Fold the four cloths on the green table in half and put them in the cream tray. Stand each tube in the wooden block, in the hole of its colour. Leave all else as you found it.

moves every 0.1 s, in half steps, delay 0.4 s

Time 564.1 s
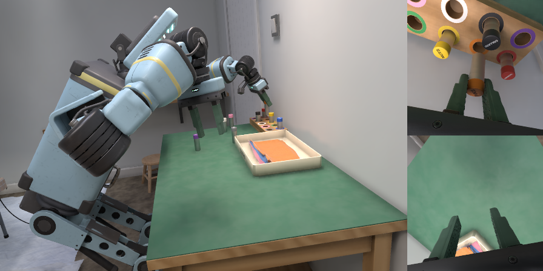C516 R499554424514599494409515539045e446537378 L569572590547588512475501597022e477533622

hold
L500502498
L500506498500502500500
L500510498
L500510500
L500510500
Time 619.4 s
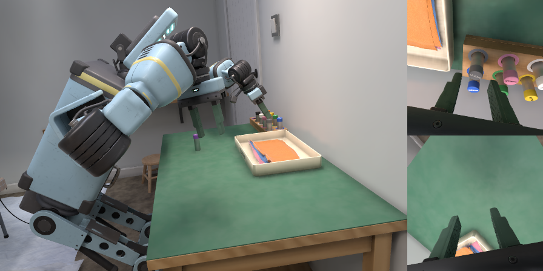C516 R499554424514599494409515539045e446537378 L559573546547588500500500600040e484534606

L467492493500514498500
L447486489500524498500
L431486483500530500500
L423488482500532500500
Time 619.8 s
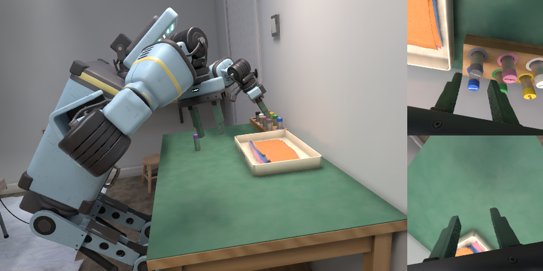C516 R499554424514599494409515539045e446537378 L558573546547588500500500600040e484534606

L423494482500532500500
L423498482500534502500
L423500482500534502500
L423500482500534500500
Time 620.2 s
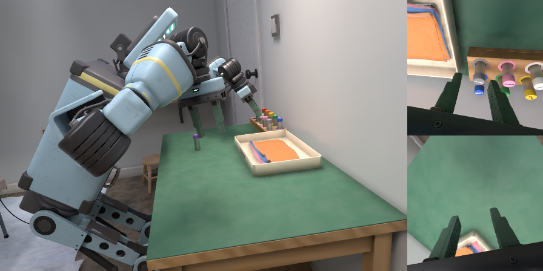C516 R499554424514599494409515539045e446537378 L550571544548587494513500599040e481533613

L421500482500532502500
L423502482500532502500
L423502482500532502500e488500519
L421502482500534500500e486496521
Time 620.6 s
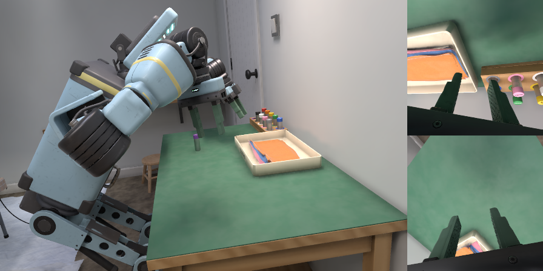C516 R499554424514599494409515539045e446537378 L531569540545587482539499592040e478534621

L421500484500534500500
L421502484500532502500
L421508484500532502500
L423510482500532502500
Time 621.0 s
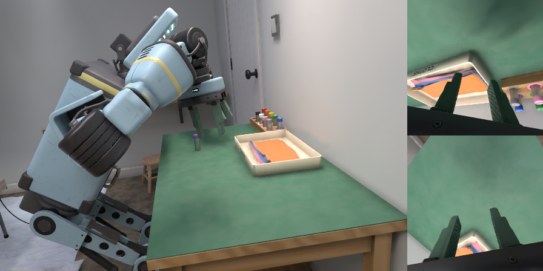C516 R499554424514599494409515539045e446537378 L514569536539588471560499580040e475534626

L425512485500532500500
L437512488500526500500
L455512492500518502500
L477508494500510502500
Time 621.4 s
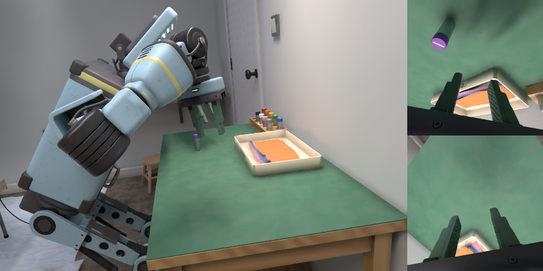C516 R499554424514599494409515539045e446537378 L497570533531588463578499563040e473535630

hold
hold
hold
L502508498
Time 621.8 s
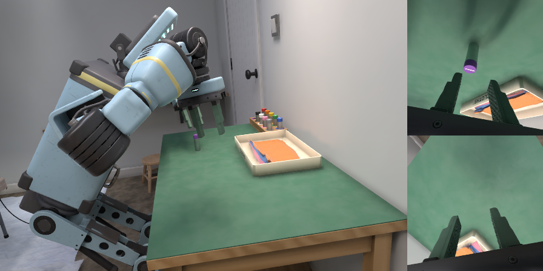C516 R499554424514599494409515539045e446537378 L484573530523588458588499547040e472537630

L503516494
L503526488e507506491
L504534484
L506538482
L508536485
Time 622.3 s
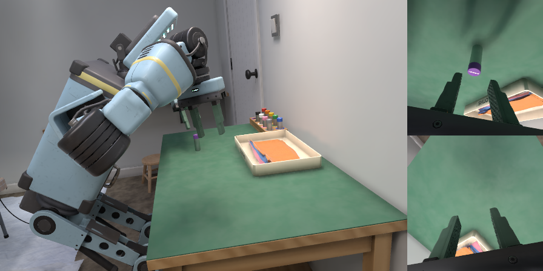C516 R499554424514599494409515539045e446537378 L483574530522588457589500546040e473538630

L507530489
L505520490
L503510494
L500504498
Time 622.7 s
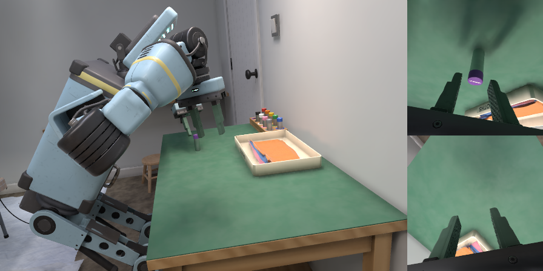C516 R499554424514599494409515539045e446537378 L484580527522588457589500546040e475541627

hold
hold
L500500500500500500496
hold
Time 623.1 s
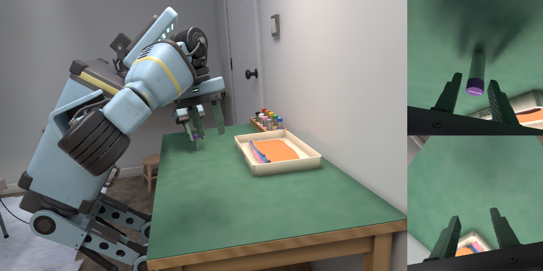C516 R499554424514599494409515539045e446537378 L485585525522588457589500546040e476544625

L500500500500500500496
L500498500500500500496
L500498500500500500496
L500500500500500500496
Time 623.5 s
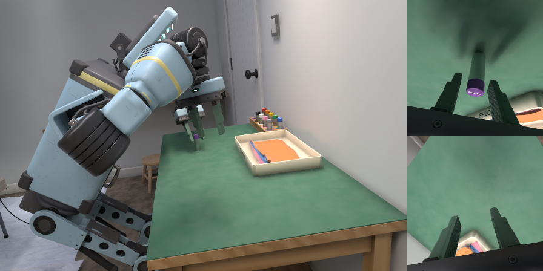C516 R499554424514599494409515539045e446537378 L485585525522588457589500546037e476544625

L500500500500500500496
L500500500500500500496
L500500500500500500496
L500500500500500500496
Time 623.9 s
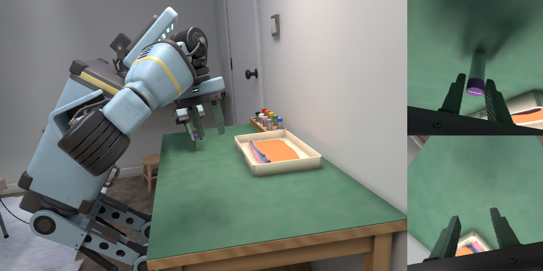C516 R499554424514599494409515539045e446537378 L485585525522588457589500546029e476544625

L500500500500500500496
hold
L500500500500500500496
hold
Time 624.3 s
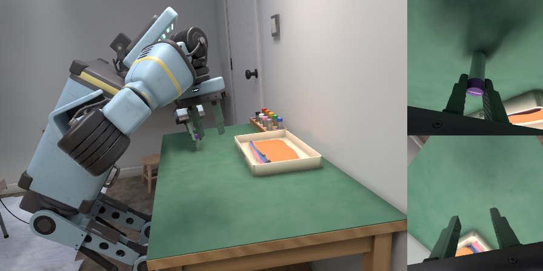C516 R499554424514599494409515539045e446537378 L485585525522588457589500546022e476544625

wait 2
L500486500
L500470500
L500452500
L502438500
L506432505
Re500500500 L511434511500496500500e491458505
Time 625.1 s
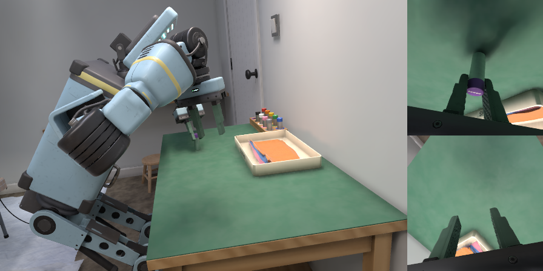C516 R499554424514599494409515539045e446537378 L485583525522588457589500546022e476543625

L526442527500488500500e484462517
L540452542500480500500
L553470555500474500500
L560486564500470500500
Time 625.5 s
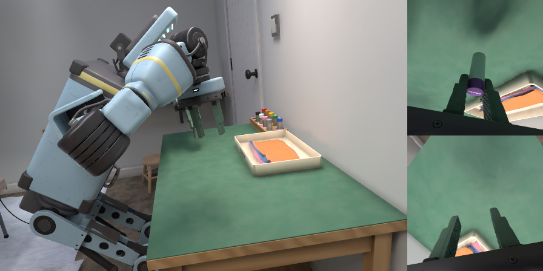C516 R499554424514599494409515539045e446537378 L486570525522588457589500546022e476536625

L567496571500468500500
L571500573500466500500
L571500575502464500500
L569500575502464500500e478500524
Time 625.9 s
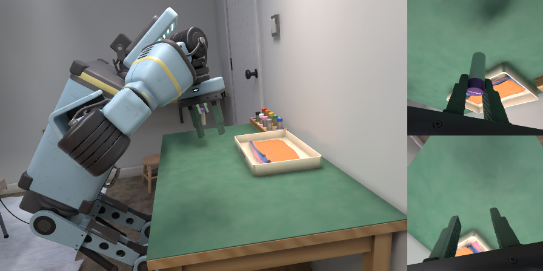C516 R499554424514599494409515539045e446537378 L495561535528588461581500559022e471531630

L569500573500466500500e480500520
L569500575500466500500e485500515
L569500575500466498500e486504515
L569500575500464498500e491502509
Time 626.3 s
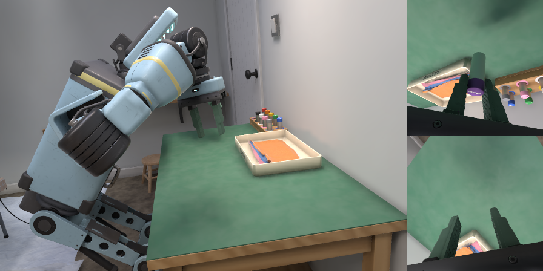C516 R499554424514599494409515539045e446537378 L510561551537588470563500578022e466533638

L567500575502464500500e496500504
L569500575502464500500
L567500575500466498500
L567500575500466498500
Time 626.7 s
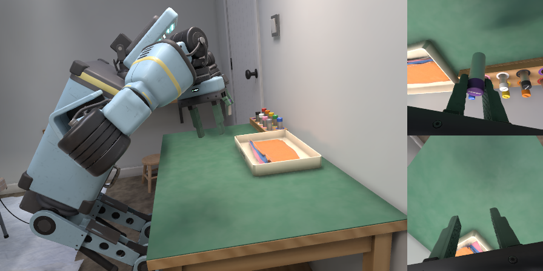C516 R499554424514599494409515539045e446537378 L525561567543588480541501591022e462533641

L567500575500466500500
L565502571502466500500
L556508562502470498500
L545514551500476498500
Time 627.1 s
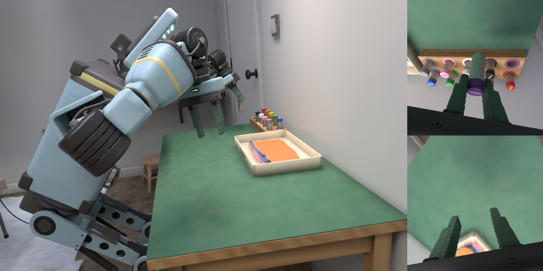C516 R499554424514599494409515539045e446537378 L539561583547588492516500599022e462534642

L535526538500484498500
L524536526500488500500
L513540513
L506538505
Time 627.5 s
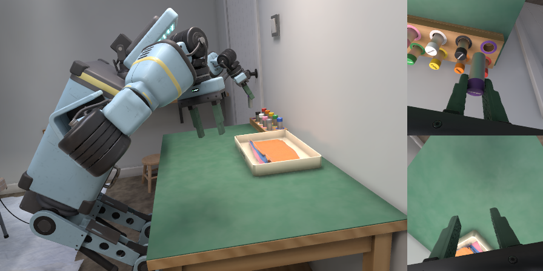C516 R499554424514599494409515539045e446537378 L552562598547588503493500600022e465534639

L500532502
L500522500
L500512500500498500500
hold
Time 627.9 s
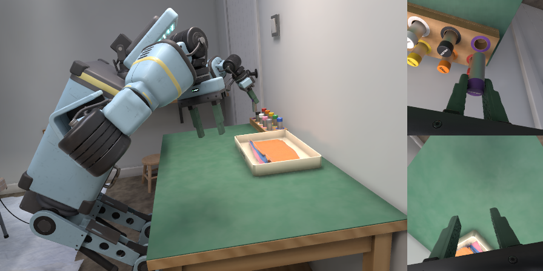C516 R499554424514599494409515539045e446537378 L557570602547588507486500599022e466537638

hold
hold
L500502500
L500504498
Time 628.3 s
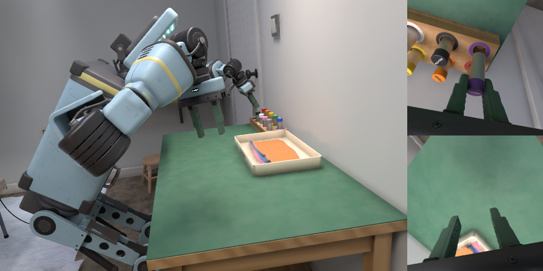C516 R499554424514599494409515539045e446537378 L557574603547588507485500599022e466539638

L500508498
L500510498500500498500
L500510500
L500508502
L500504500e502494498
hold
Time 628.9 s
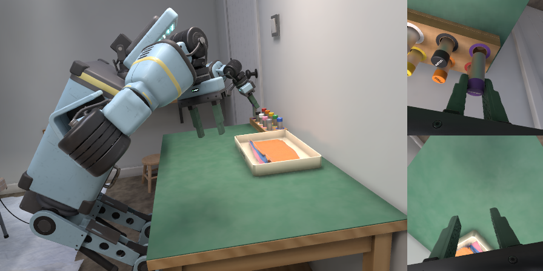C516 R499554424514599494409515539045e446537378 L557575602547588507485500599022e466540638

hold
hold
hold
L500500500
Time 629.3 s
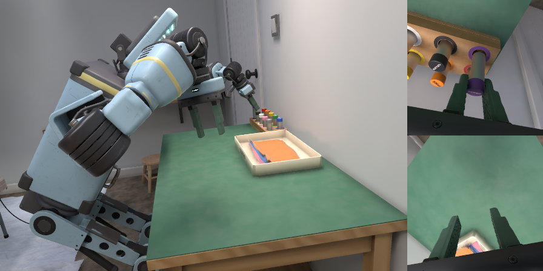C516 R499554424514599494409515539045e446537378 L557576603548588507485500599022e466540639

L500502500
L500504500
L500506500
L500508500
L500510500
L500500500
hold
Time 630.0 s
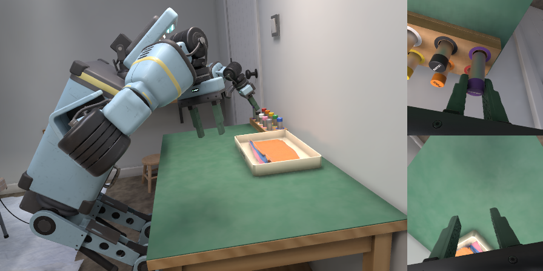C516 R499554424514599494409515539045e446537378 L557577602548588507485500599022e466540639

hold
hold
hold
hold
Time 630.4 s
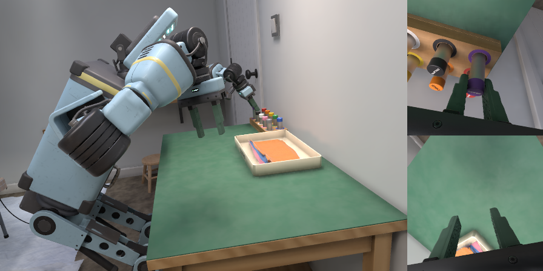C516 R499554424514599494409515539045e446537378 L557578602548588507485500599022e465540639

hold
L498498502
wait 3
L500502500
hold
L500504502
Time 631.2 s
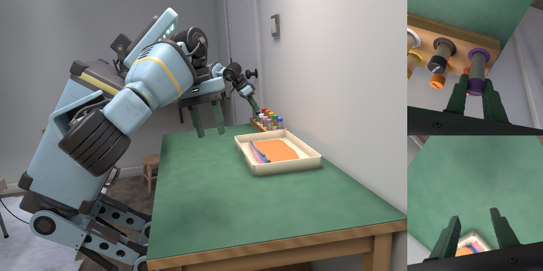C516 R499554424514599494409515539045e446537378 L557577602548588507485500599022e465540639

L500506502
L500510500
L500512500
L500512500
L500512500
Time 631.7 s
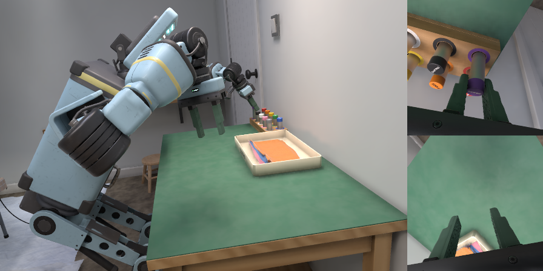C516 R499554424514599494409515539045e446537378 L557577603548588507485500599022e465540639

L500510500
L500508500
L500506500
L500504500
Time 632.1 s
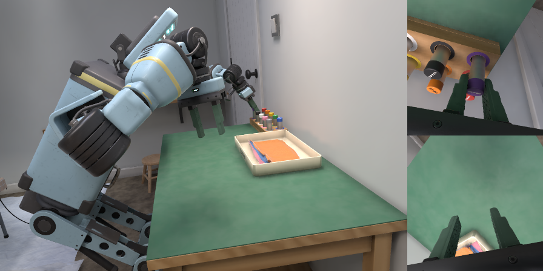C516 R499554424514599494409515539045e446537378 L557580603548588507485500599022e465541639

L500504500
L500504500
L500504500
L500504500
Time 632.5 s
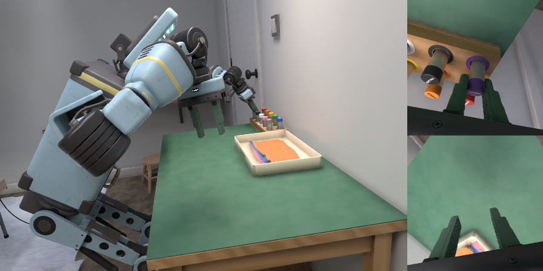C516 R499554424514599494409515539045e446537378 L557582603548588507485500599022e465542640

L500506500
L500500500
hold
hold
hold
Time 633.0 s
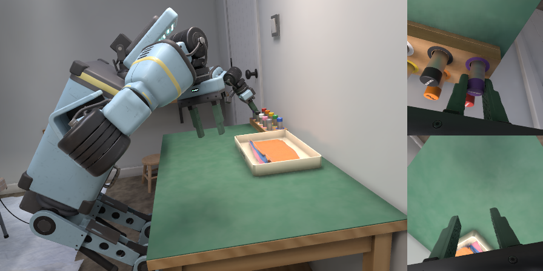C516 R499554424514599494409515539045e446537378 L557582603548587507485500599022e465542640

hold
hold
L500500500500500500518
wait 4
L498496500
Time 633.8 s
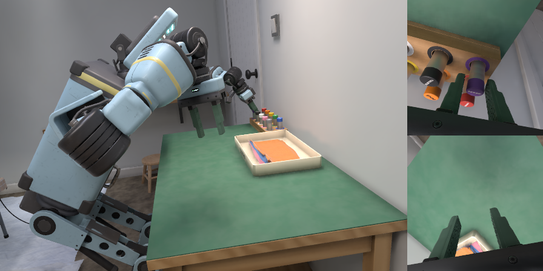C516 R499554424514599494409515539045e446537378 L557582603548588507485500599039e465542640

L496490500
L494482499
L492476499
L490470499
L488470499
L490474497
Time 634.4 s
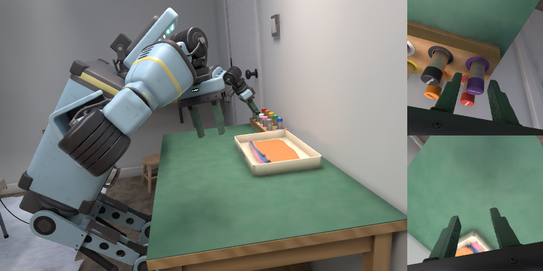C516 R499554424514599494409515539045e446537378 L557582603548588507485500599040e465542640

L492480497
L496488500
hold
L500500500
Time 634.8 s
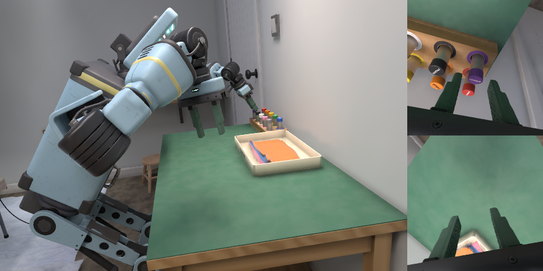C516 R499554424514599494409515539045e446537378 L554576602548587507485500599040e464540640

hold
R500500500500500500504
L492492499
R500500500500500500507 L478478498
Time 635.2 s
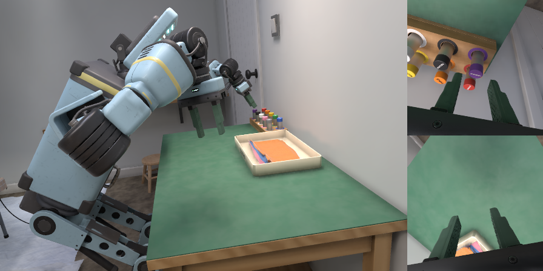C516 R499554424514599494409515539045e446537378 L553573602548588507485500599040e464539641

L456460498
R500500500500500500519 L434448498500500502523
L420450500499500506500
R500500500500500500519 L411462505499500510534
L405472509499500512500
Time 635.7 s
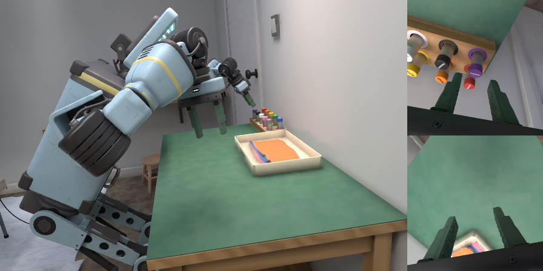C516 R499554424514599494409515539054e446537378 L551571602548588507485500599040e462538642

R500500500500500500516 L403474511499500512524e451488531
L403476511499500512500e449486529
R500500500500500500509 L403476511499500512514e449490527
L415482510499500512500e456492522
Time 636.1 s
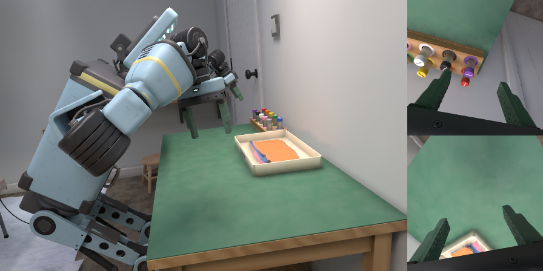C516 R499554424514599494409515539087e446537378 L535561602545589507485500599077e455534648

L433484507499500510500e468496515
L459490504497500508500e479498510
Le494502503
R500500500 L498500500
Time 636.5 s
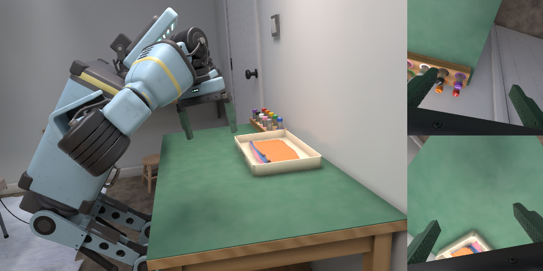C516 R499554424514599494409515539110e446537378 L514556604538592506485500599110e444532654

hold
hold
hold
hold
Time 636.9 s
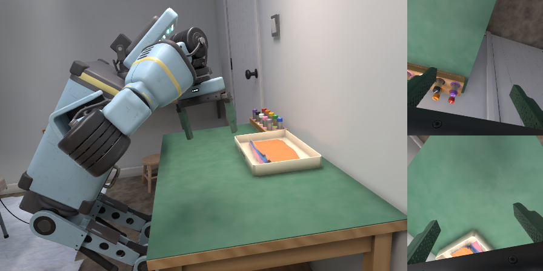C516 R499554424514599494409515539110e446537378 L505553605534594505485500599110e439531656

hold
hold
hold
hold
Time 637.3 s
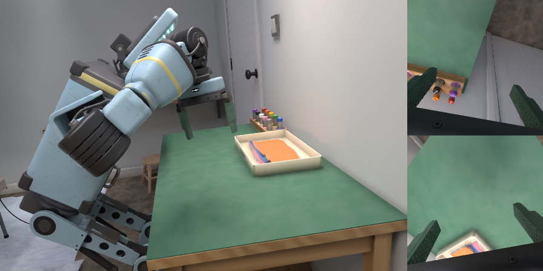C516 R499554424514599494409515539110e446537378 L505553605533594505485500599110e439532656

hold
hold
hold
hold
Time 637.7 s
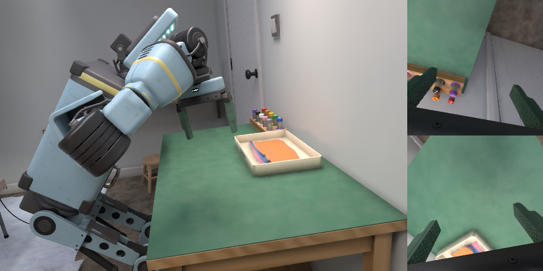C516 R499554424514599494409515539110e446537378 L505553605533594505485500599110e439531656

done
